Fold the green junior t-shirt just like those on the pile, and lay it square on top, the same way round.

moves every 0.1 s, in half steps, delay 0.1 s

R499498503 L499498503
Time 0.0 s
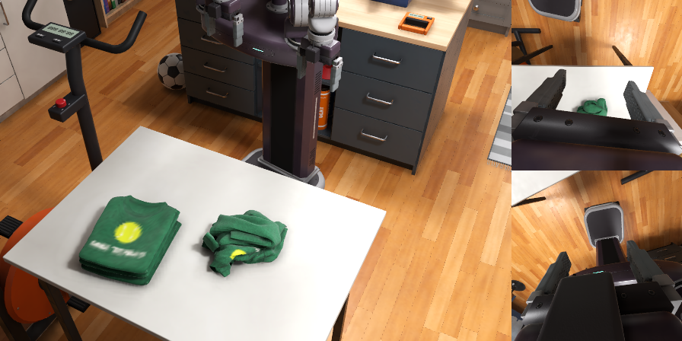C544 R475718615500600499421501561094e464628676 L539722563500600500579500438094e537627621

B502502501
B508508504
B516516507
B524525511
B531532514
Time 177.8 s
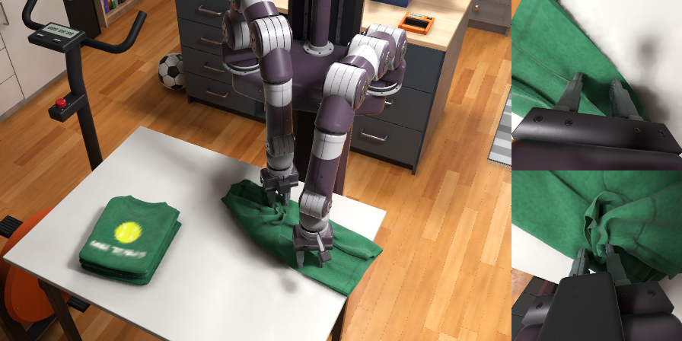C544 R513794517500600501404500472030e507670536 L530795466500600499400500496044e546677495

R501500502
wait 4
R501500502 L499500503
hold
hold
R498500501
hold
hold
hold
R501498502500500500470
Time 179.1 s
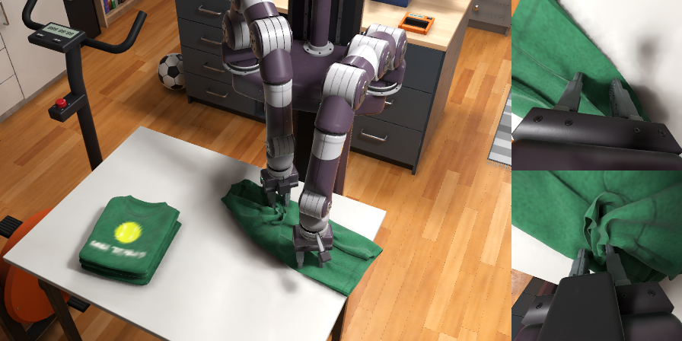C544 R513795517500600501404500472030e507671536 L530796466500600499400500496044e546677495

hold
hold
R499500503
hold
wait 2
R499490503500498500500
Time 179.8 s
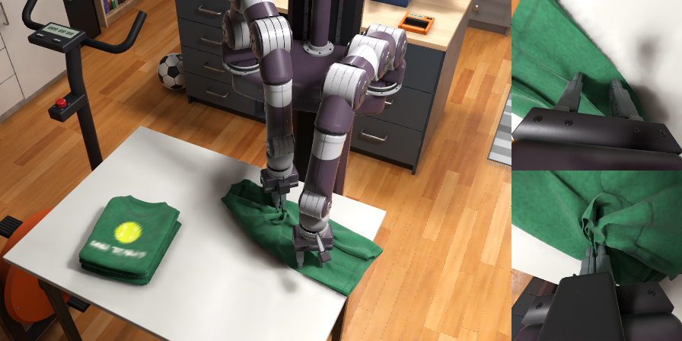C544 R513795517500600501404500472006e507671536 L530796466500600499400500496044e546677495

R497480502500496500500
R493468499501494502500
R489460497503494501500
R485452494503492501500
R483448489503488501500
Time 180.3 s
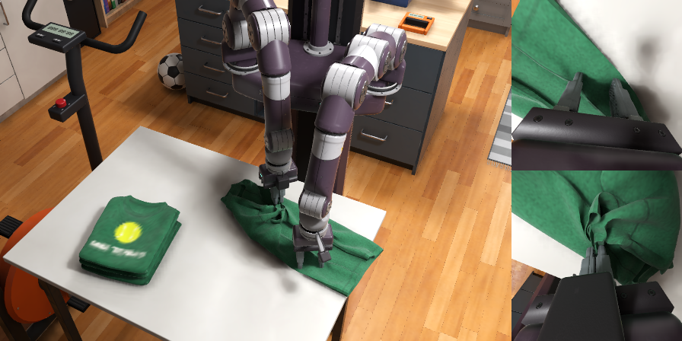C544 R512789516500600501405500468006e505666537 L530796466500600499400500496044e546677495

R478450485504484500500
R474454482504480500500
R468456475504476500500
R464458468504474500500
R459464463504472500500
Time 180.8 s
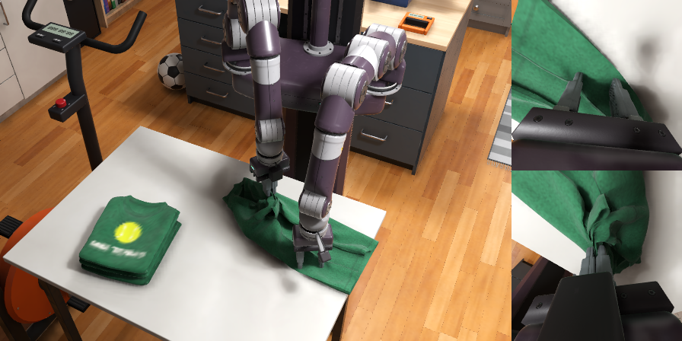C544 R506776512500600504411502454006e499656540 L530796466500600500400500496044e546677495

R457468460504472500500
R457474460504470500500
R458480457502466499500
R456484458501464497500 L501500502
R456486458500466496500
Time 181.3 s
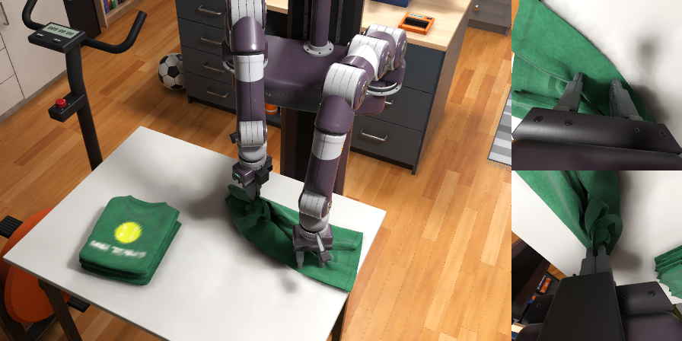C544 R494768500500600508428506431006e492655536 L530796466500600499400500496044e546677495

R455490456498466497500
R456494458498464497500
R460502461495464498500
R463508463489468501500
R470514466489472501500
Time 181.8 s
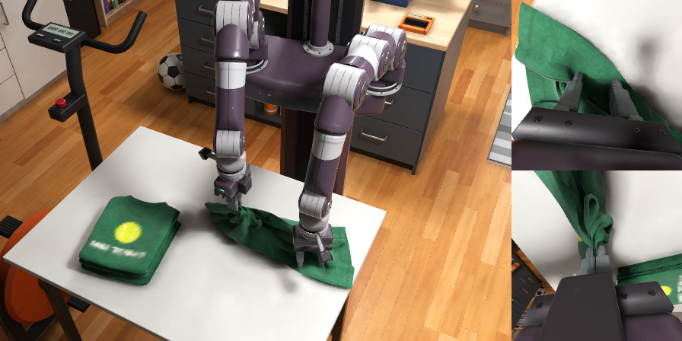C544 R483767489501600508454507412005e485658531 L530796466500600499400500496044e546677495

R476516472491476500500
R482516480491482500500
R486512487493488499500
R493504495496494500500
hold
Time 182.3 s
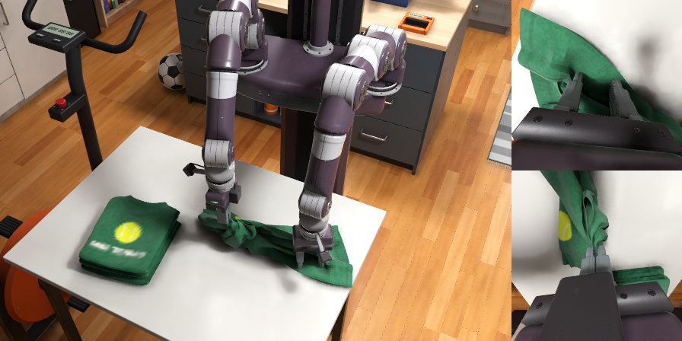C544 R477771482500600500472500404005e482663529 L530796466500600500400500496044e546677495

hold
hold
hold
R507500508501502502500
R510500515503506501500
R517500523503512501500
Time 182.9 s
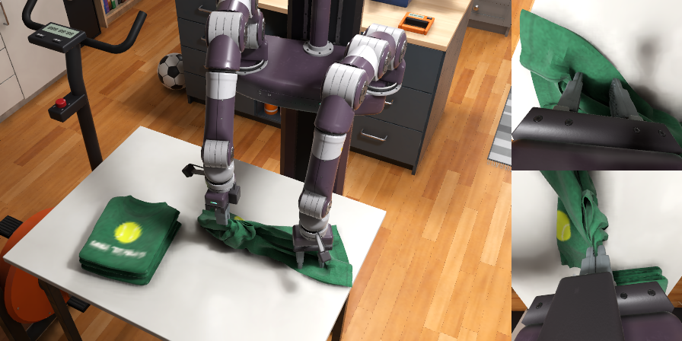C544 R477771482500600500472500404005e482663529 L530796466500600500400500496044e546677495

R522500527504516500500
R527502533504520500500
R533504539506524499500
R534506541505526502500
R537510541505528502500
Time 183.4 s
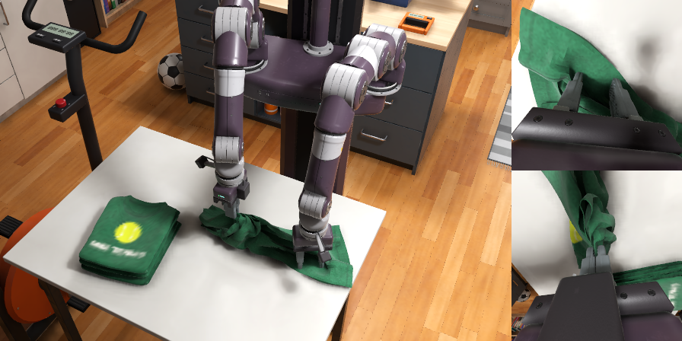C544 R483772489500600503456503410005e485661531 L530796466500600500400500496044e546677495

R538512540503530501500
R538516540501530502500
R536518540499530503500
R537518537499530503500
R538520536500530500500
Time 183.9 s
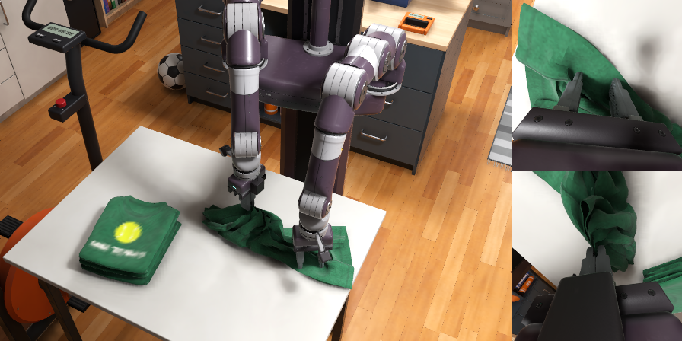C544 R493776500499600505434503425005e491660533 L530796466500600500400500496044e546677495

R537522537500530500500
R537522534498530501500
R537522534498530501500
R537522534498528501500
R537524534498528501500
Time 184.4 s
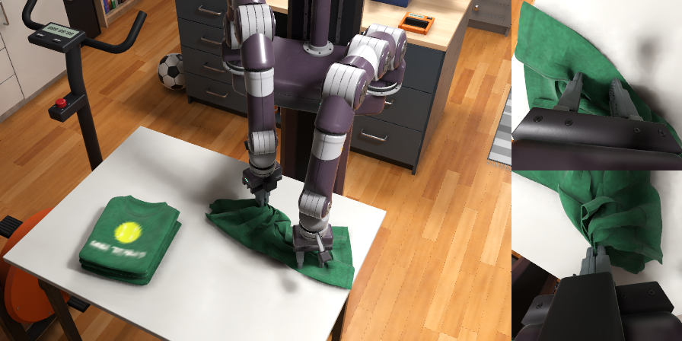C544 R502783509499600505416502446005e498662535 L530796466500600500400500496044e546677495

R534524532496524500500
R530524529496522500500
R528522526495518498500
R524518523496514497500
R519512517497512499500e512512509
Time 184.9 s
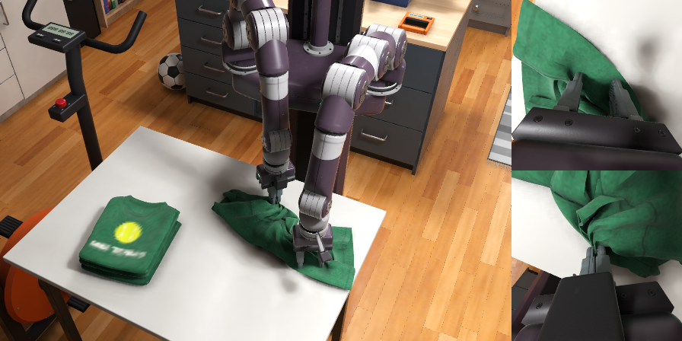C544 R511789517499600502406500466005e505666536 L530796466500600499400500496044e546677495

R511508512498508501500
R507504508500504500500
hold
hold
hold
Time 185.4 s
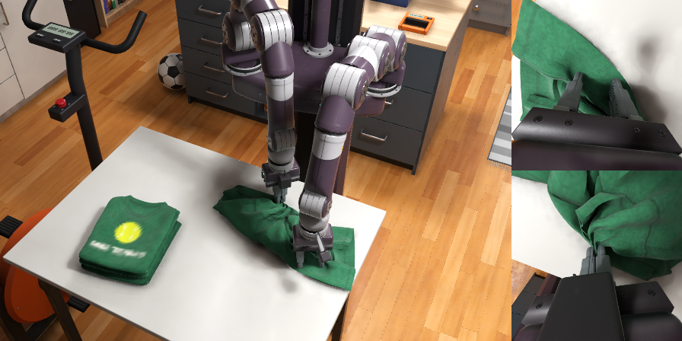C544 R514792519500600501404500471005e508668538 L530796466500600499400500496044e546677495

L501488502503500501490
L502474503503500501490
L505460504500500500490
L508452507500500500481
L513456516500498500500
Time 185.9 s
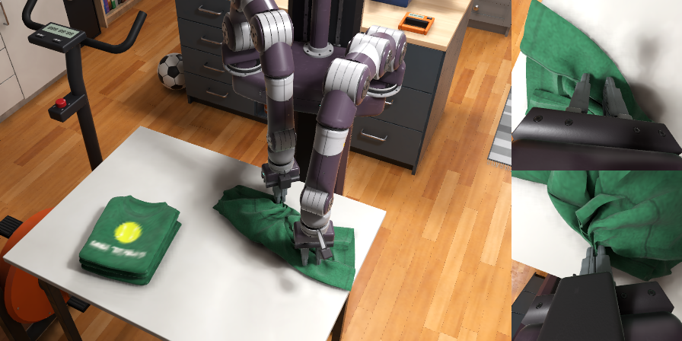C544 R514792519500600501404500471005e507668538 L531791466500600500400500496024e547673496

L523466524500496500500
L534474536500494500500
L542478547502494499500
L545484553502494499500
L545490553502494499500
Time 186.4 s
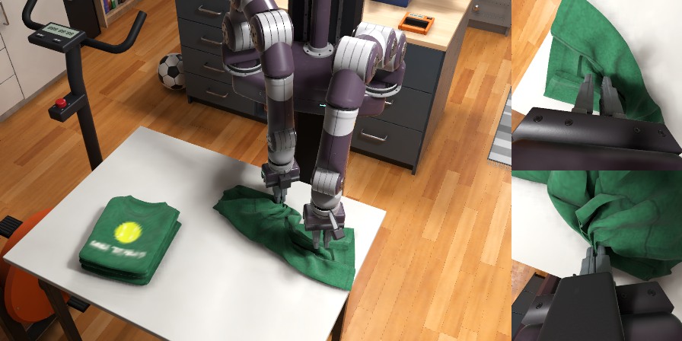C544 R514792519500600501404500471005e507668538 L538783473499600500400500492015e551662499

L541500548500492500500
L539510545500492500500
L535518542502492499500
L530522538502492499500
L524520530
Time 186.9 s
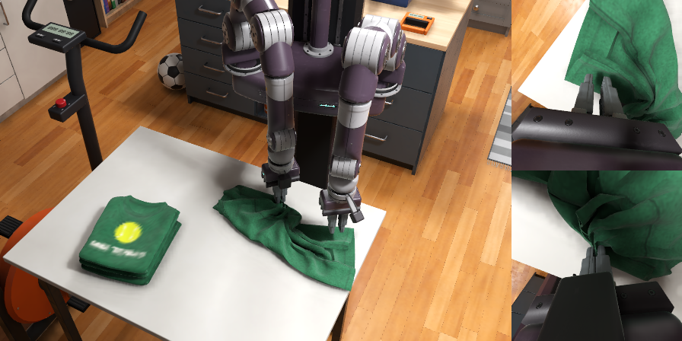C544 R514792519500600501404500471005e507668538 L549784486499600501401499485015e555659500

L517516523500496500500
L510508513
hold
hold
hold
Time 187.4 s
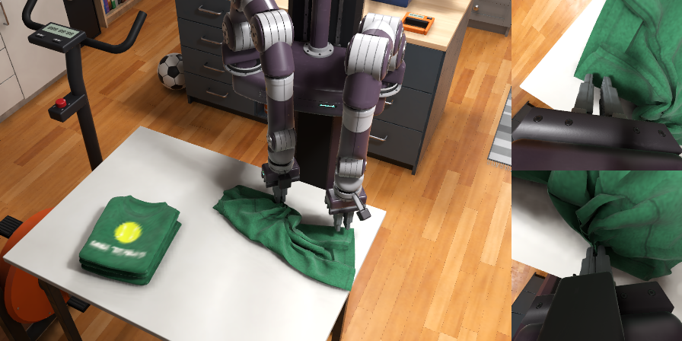C544 R514792519500600501404500471005e507668538 L553788490500600501402500482015e557662499

hold
hold
L499514503
L499528503497498499500
L501534502497496499500
L501530502498494501500
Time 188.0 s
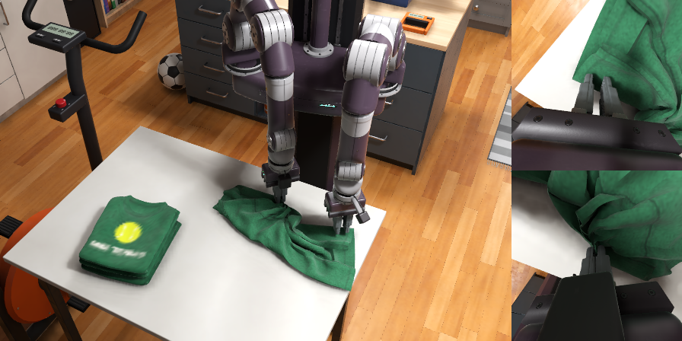C544 R514792519500600501404500471005e507668538 L553792490500600500402500481015e556665498

L501518502
hold
hold
hold
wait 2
L499500503
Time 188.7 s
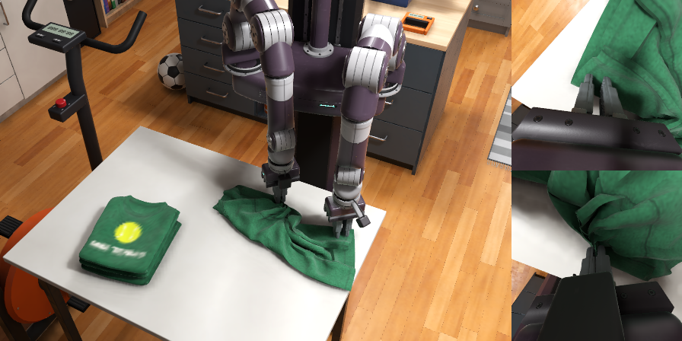C544 R514792519500600501404500471005e507668538 L553795490500600500402500479015e556669498

hold
L499500503500500500500
hold
L501500502
L501500502
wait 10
R494500501 L503500501500502500500
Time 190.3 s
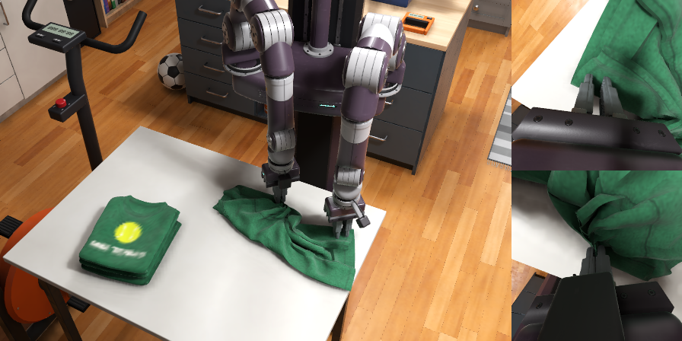C544 R514792519500600501404500471005e507668538 L553796490500600500402500479015e556669498

R489500501 L506500499
R483500503497498499500 L511500496500504500500
R479500503 L513500495500504500500
R476500502500498500500 L515500494500506500500
R476500502500498500500 L515500494e511502487
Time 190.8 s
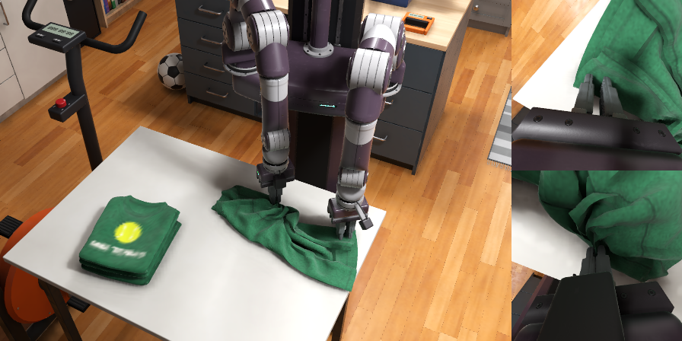C544 R510792519500600500405500470005e505668537 L555796489500600500402500482015e558669498

R476500502500498500500 L515500494500506500500
R475502505498496501500 L514500492500506500500
R475502505 L514500492500506500500
R477500504500496500500e483502503 L512498493498506501500
R481500503e485502502 L510500494
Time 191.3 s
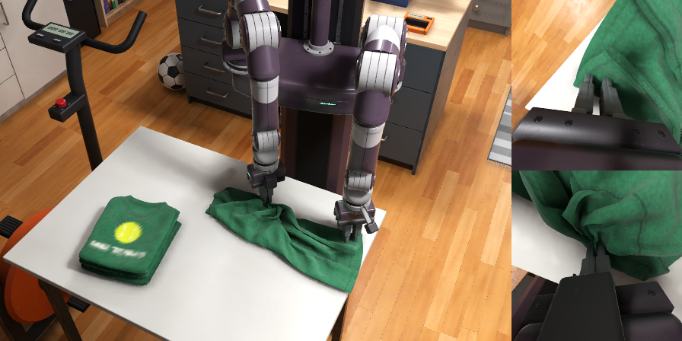C544 R504793519500600499406500467005e500668536 L559796486500600500401500488015e562670495

R486500503e489502504 L507498496500502500500
Re496502505 L503498498e501500490
Re500502504 Le499500489
L501500502
hold
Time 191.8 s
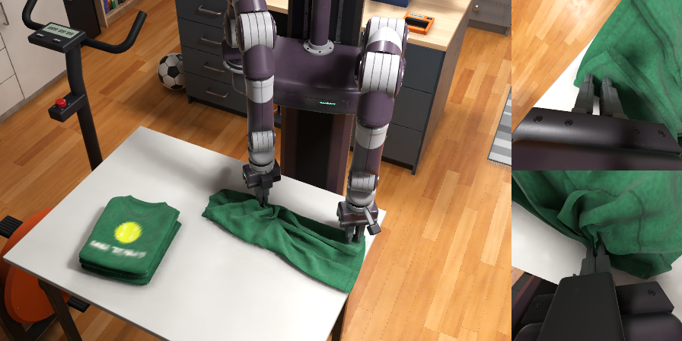C544 R501793519500600500406500466005e498668537 L561796485500600500401500489015e563669494

hold
hold
R499498503500500500525
hold
hold
hold
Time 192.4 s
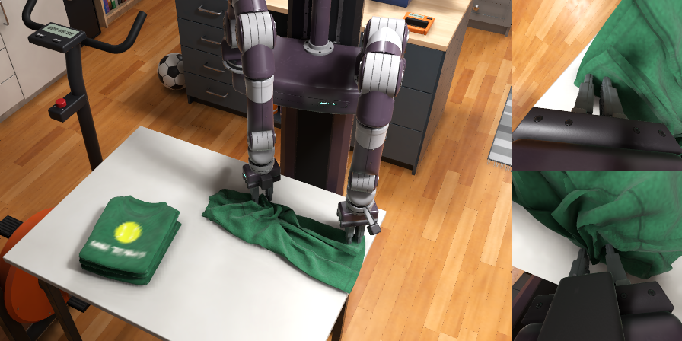C544 R501793520500600500406500466030e498668537 L561796485500600500401500489015e563669494

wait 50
R503494501
R506492499500498500500
R506490499
R505490497
hold
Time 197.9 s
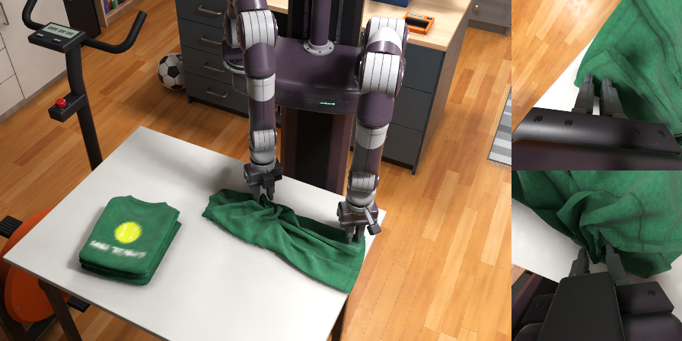C544 R502791519500600500406500465030e499667537 L561796485500600500401500489015e564669494

R501498502
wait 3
R499498503500500500490
R499498503500500500490
R501498502498500501490
R501498502498500501490
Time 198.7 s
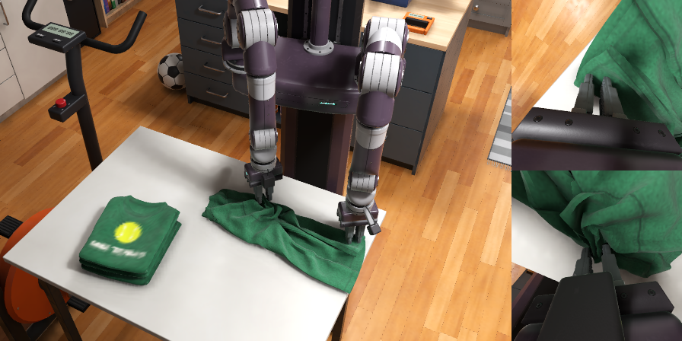C544 R502791519500600500406500465020e499667538 L561796485500600500401500489015e564669494

R501498502500500500494
R498500501500500500495
R498500501
hold
hold
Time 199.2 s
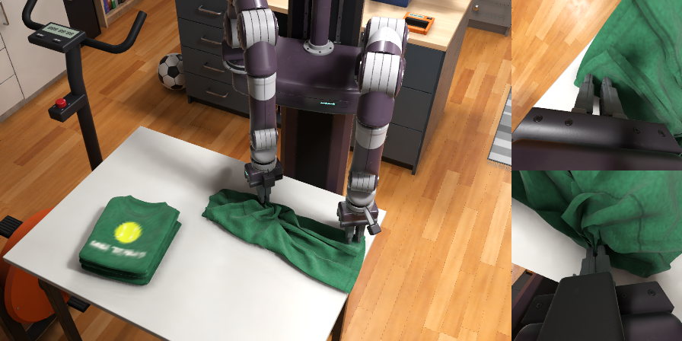C544 R502791519500600500406500465005e499667538 L561796485500600500401500489015e564670494

R501498502500500500490
hold
hold
hold
hold
R495488496500496500500
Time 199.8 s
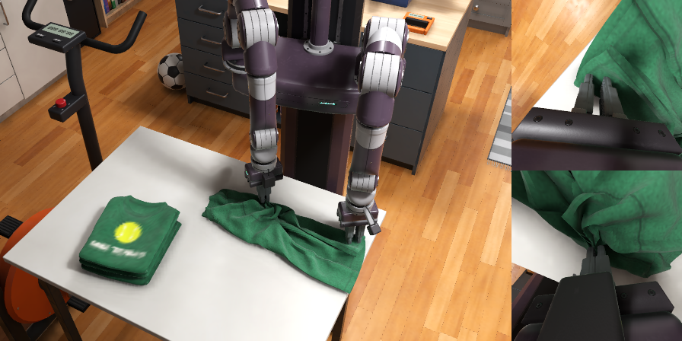C544 R503791519500600500406500465004e499667538 L561796485500600500401500489015e564669494

R491476491500490500500
R487468489500488500500
R486466487500486500500
R486468487502486499500
R489474488500488500500
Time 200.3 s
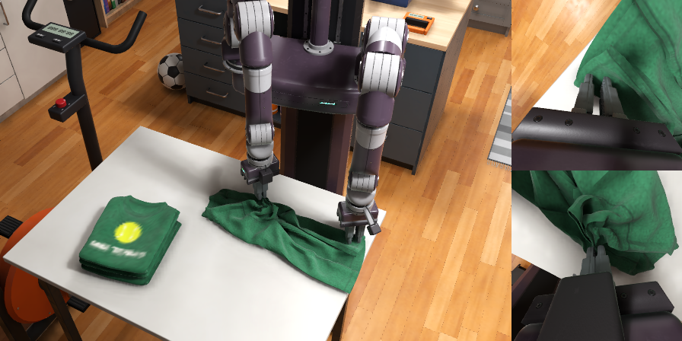C544 R500784516500600500410500456004e497662539 L561796485500600500401500489015e564670494

R494484494
hold
hold
hold
R498498501
R496492497502496499500
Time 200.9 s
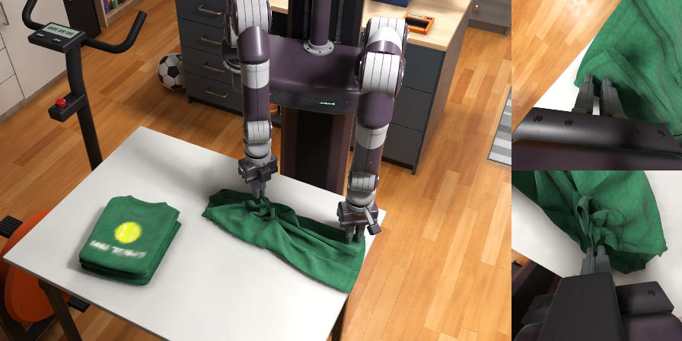C544 R499781514500600500412500453004e495659540 L561796485500600500401500489015e564669494

R493484492502492499500
R490478485503486501500
R487472480504482500500
R483466473504480500500
R477466467504476500500
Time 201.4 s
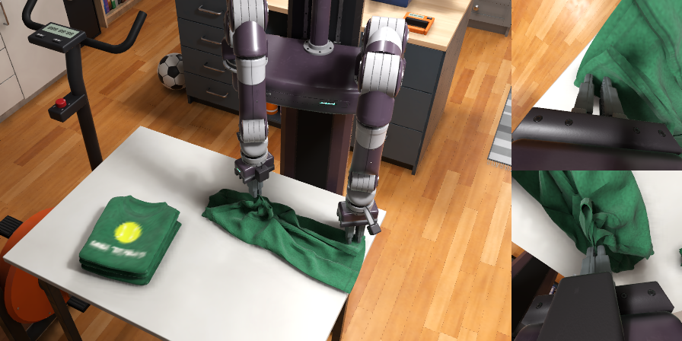C544 R496776511501600503418502443004e494657539 L561796485500600500401500489015e564670494

R472470463504472500500
R470474457502470499500
R468476454502468499500
R464478451502466499500
R463482450499466498500
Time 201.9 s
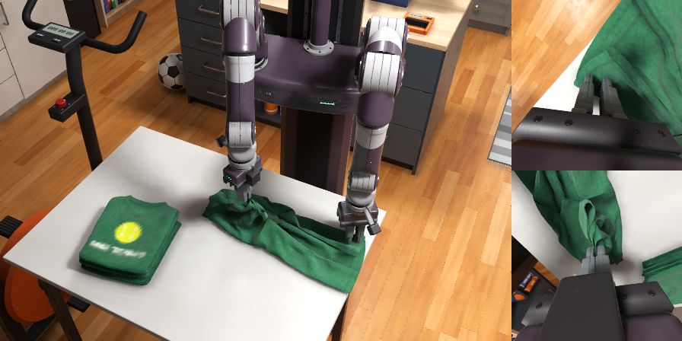C544 R489769499500600506436505423004e489655537 L561796485500600500401500489015e564669494

R465486449496468497500
R465494449496468500500
R464504447494468501500
R462512448493470499500
R464518447491470500500
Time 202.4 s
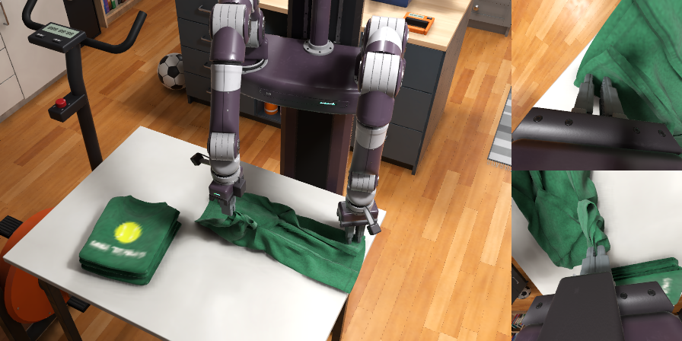C544 R479767484500600503462503408004e484659531 L561796485500600500401500489015e564669494

R466524450489470501500
R468528454489470501500
R470532455491474500500
R473534460494478501500
R477538462495480503500
